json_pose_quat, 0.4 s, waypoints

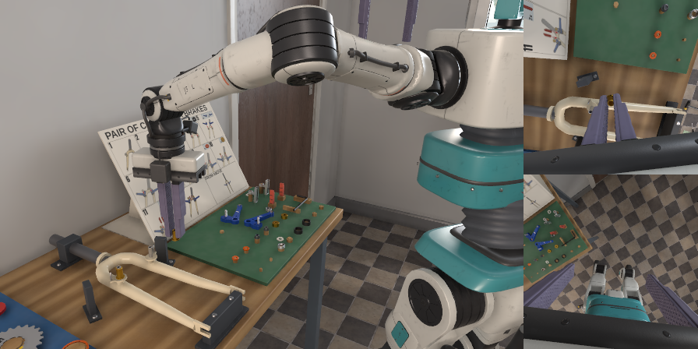R 365 73 470, 0 0 -100, 0 -100 0, 128. L 167 675 111, 0 -1 -100, -54 -84 1, 11. Base. Camera -550 754 513, 87 -32 -37, -34 -94 1
{"right": {"position": [0.365, 0.073, 0.470], "rotation": [0.001, -1.000, 0.000, -0.001], "gripper": 0.128}, "left": {"position": [0.167, 0.675, 0.111], "rotation": [0.005, 0.959, -0.283, 0.001], "gripper": 0.011}, "base": [0.000, 0.000, 0.000]}

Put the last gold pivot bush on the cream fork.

{"right": {"rotation": [0.000, -1.000, 0.000, 0.000]}, "left": {"position": [0.181, 0.723, 0.109], "rotation": [-0.003, 0.970, -0.245, 0.000], "gripper": 0.000}}
